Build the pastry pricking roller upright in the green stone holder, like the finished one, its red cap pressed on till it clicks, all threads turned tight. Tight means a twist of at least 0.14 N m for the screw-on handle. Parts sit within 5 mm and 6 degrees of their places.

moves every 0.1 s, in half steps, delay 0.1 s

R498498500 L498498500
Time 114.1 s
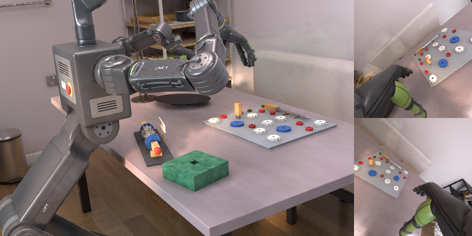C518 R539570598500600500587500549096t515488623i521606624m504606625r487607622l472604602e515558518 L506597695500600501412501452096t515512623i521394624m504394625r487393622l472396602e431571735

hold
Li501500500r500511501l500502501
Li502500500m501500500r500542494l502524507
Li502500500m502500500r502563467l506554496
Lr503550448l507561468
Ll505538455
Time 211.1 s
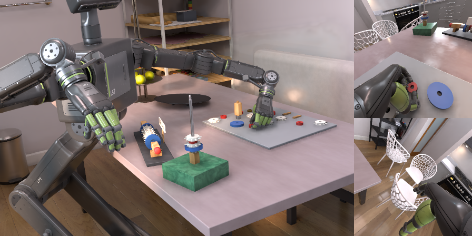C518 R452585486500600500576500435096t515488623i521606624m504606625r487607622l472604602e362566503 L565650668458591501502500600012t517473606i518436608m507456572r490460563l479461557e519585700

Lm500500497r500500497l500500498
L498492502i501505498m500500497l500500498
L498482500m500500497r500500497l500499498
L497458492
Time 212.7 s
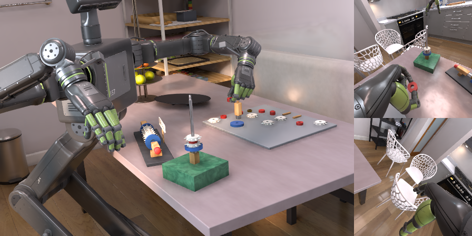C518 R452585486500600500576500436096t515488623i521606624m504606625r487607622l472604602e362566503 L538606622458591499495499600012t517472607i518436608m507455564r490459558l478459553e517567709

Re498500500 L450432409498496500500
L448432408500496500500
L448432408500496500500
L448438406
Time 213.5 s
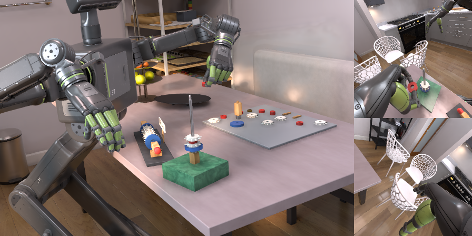C518 R452585486500600500576500435096t515488623i521606624m504606625r487607622l472604602e362566503 L515582580458591497492499600012t517472607i518436608m507455564r490459558l478459553e526550682

L468502442
L480504467
L489502487
L496500498
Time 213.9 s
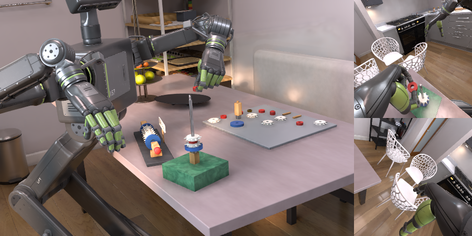C518 R452585486500600500576500435096t515488623i521606624m504606625r487607622l472604602e362566503 L509582569458591497492499600012t517472607i518436608m507455564r490459558l478459553e526547670

hold
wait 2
L496498502
L490500501
L478502499
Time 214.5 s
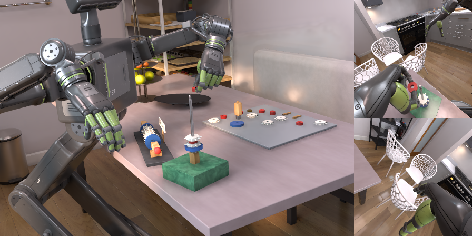C518 R452585486500600500576500436096t515488623i521606624m504606625r487607622l472604602e362566503 L508582569458591497492500600012t517472607i518436608m507455564r490459558l478459553e526548670

L470504496
L476506496
L488508499
L496514502
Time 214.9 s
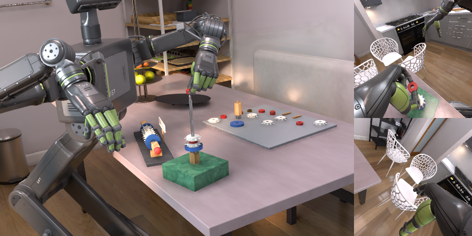C518 R452585486500600500576500435096t515488623i521606624m504606625r487607622l472604602e362566503 L504583568458591497492500600012t517472607i518436608m507455564r490459558l478459553e526547669

L498518504
L500524504
L500528502
L500538502e502510498
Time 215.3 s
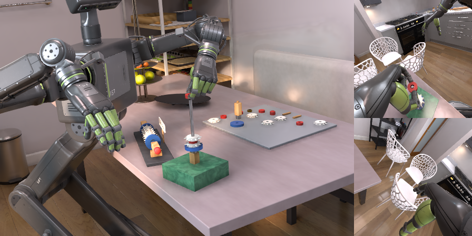C518 R452585486500600500576500435096t515488623i521606624m504606625r487607622l472604602e362566503 L503588568458591497492500600012t517472607i518436608m507455564r490459558l478459553e527549669

L500548502
L500564504
L500578504
L500580502
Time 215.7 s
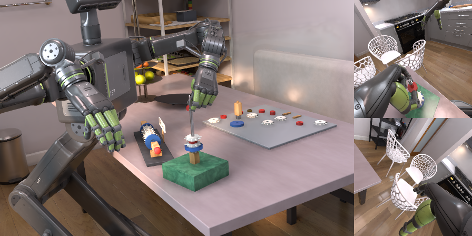C518 R452585486500600500576500435096t515488623i521606624m504606625r487607622l472604602e362566503 L503598568458591497492500600012t517472607i518436608m507455564r490459558l478459553e527553669

L498572502e504536498
L498554502e502524498
L498536502e500510494
L500522502e500506496
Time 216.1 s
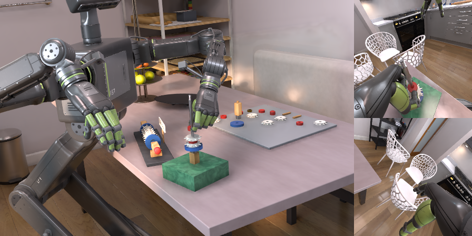C518 R452585486500600500576500435096t515488623i521606624m504606625r487607622l472604602e362566503 L503614568458591497492500600012t517472606i518436608m507455564r490459558l478459553e528561669

L500512502t499499499i501505498r500499500
L500508502i500502500
L500504502t500501500i500499500r500501500
Lt500504501i499497500r500501500
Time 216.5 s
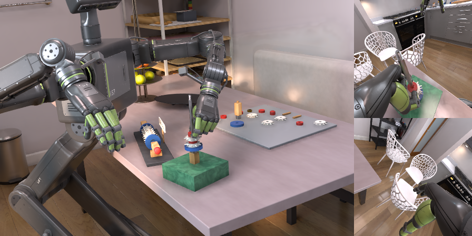C518 R452585486500600500576500435096t515488623i521606624m504606625r487607622l472604602e362566503 L503618567458591497492500600012t517472606i518435609m507455564r490458558l478459553e528563668

Lt500506501i500495500
Lt499508500i499491499m500501504r500500503l500500502
Lt500503499i500494499m500500506r500501504l500500503
Lm500500506l500501503
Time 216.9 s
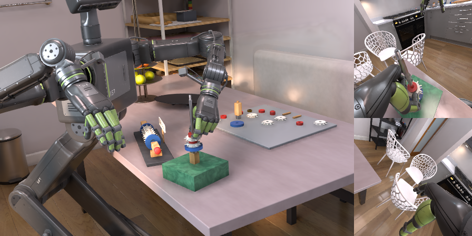C518 R452585486500600500576500436096t515488623i521606624m504606625r487607622l472604602e362566503 L503618567458591497492500600023t516480607i517428608m507456567r490459559l478459554e528563668

Lm500500505r500500502l500500503
L500494502m500501504r500500502
L506488504r500500502l500500502
L518476505r500500502
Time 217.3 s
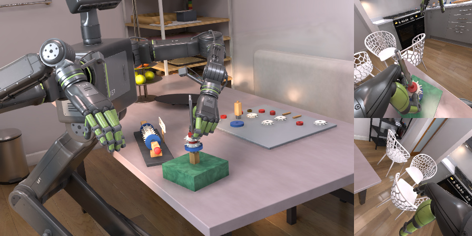C518 R452585486500600500576500435096t515488623i521606624m504606625r487607622l472604602e362566503 L503618567458591497492500600023t517479606i517427608m507456573r490460563l478460557e528563668

L536468508500498500500r500500502
L565472518500496500500r500500502l501500501
L586482536500490500500l501501501
L588496570500478502500e494502570
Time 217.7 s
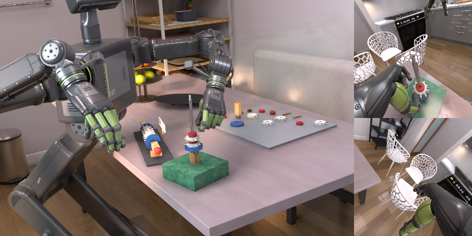C518 R451585486500600500576500435096t515488623i521606624m504606625r487607622l472604602e362566503 L511612569458591496490500600023t517479606i517427608m507457574r490460565l478460558e528562671

L580506597500468500500t498507503i498492504l500501501e486496599
L571514613498464500500t498509505i498491506e475500615
L565516618500464500500e467500608
L563518618500464500500t499504503e459502604
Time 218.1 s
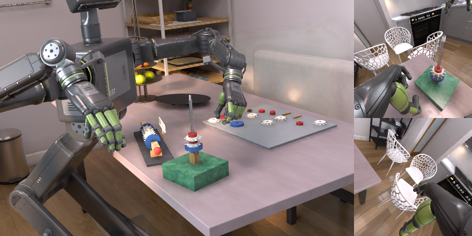C518 R452585486500600500576500436096t515488623i521606624m504606625r487607622l472604602e362566503 L531614590460590486467500594034t515486610i515419613m507457574r490460566l478461560e523563696

L563516616500464500500e454506597
L563518616502466500500e453506583
L565518616502466500500e451506575
L565518616500464500500e450508567
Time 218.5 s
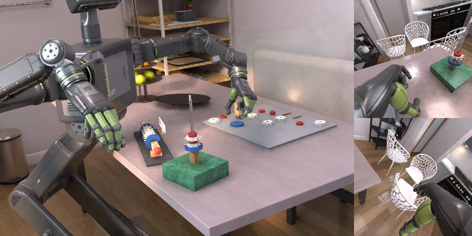C518 R452585486500600500576500435096t515488623i521606624m504606625r487607622l472604602e362566503 L545618614465591476443500582037t515489612i515418614m507457574r490460566l478461560e513564715

L565518616500464500500
L565520616502464500500
L565518614502464498500
L563522614500464500500
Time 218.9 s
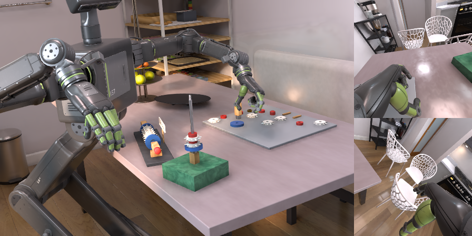C518 R452585486500600500576500435096t515488623i521606624m504606625r487607622l472604602e362566503 L557621636471590468426500567037t515489612i515418614m507457574r490460566l478461560e505566724

L563524612500464500500
L563532612502464500500e477502521
L559536608502466498500e485502511
L554538598500468498500
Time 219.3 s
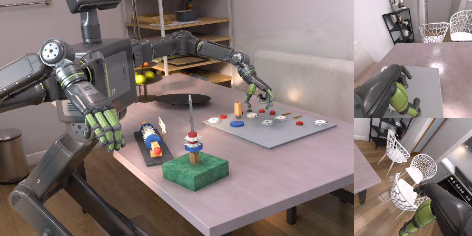C518 R452585486500600500576500435096t515488623i521606624m504606625r487607622l472604602e362566503 L573628663482591462409500542037t515489612i515418614m507457574r490460566l478461560e497568731

L547538583500472500500
L536530562500482500500
L525520542502492500500
L515512523
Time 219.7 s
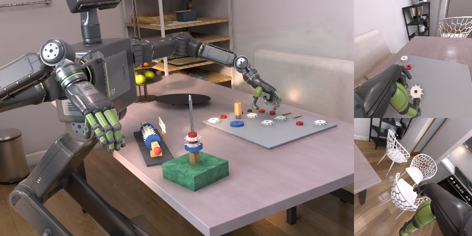C518 R452585487500600500576500436096t515488623i521606624m504606625r487607622l472604602e362566503 L582635678488590459404500526037t515489612i515418614m507457574r490460566l478461560e497569731

L505504508
L502500502
hold
hold
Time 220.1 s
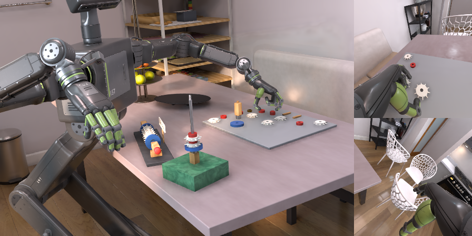C518 R452585486500600500576500435096t515488623i521606624m504606625r487607622l472604602e362566503 L584636681489591459403500525037t515489612i515418614m507457574r490460566l478461560e498570731

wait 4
L500500498
hold
hold
hold
L498502498
L497506492
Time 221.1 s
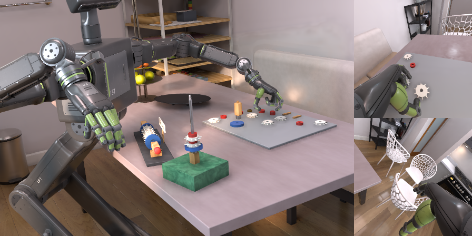C518 R452585486500600500576500435096t515488623i521606624m504606625r487607622l472604602e362566503 L584637680489591459403500525037t515489612i515418614m507457574r490460566l478461560e498570730

L495516482
L494524476
L493532478
L497536484
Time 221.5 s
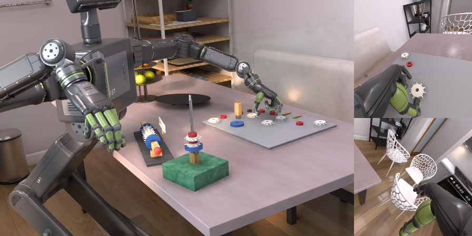C518 R452585486500600500576500435096t515488623i521606624m504606625r487607622l472604602e362566503 L583642676489591459403500525037t515489612i515418614m507457574r490460566l478461560e500572729

L499534492
L500524498
L500512502
L500506500t501495495i501505494
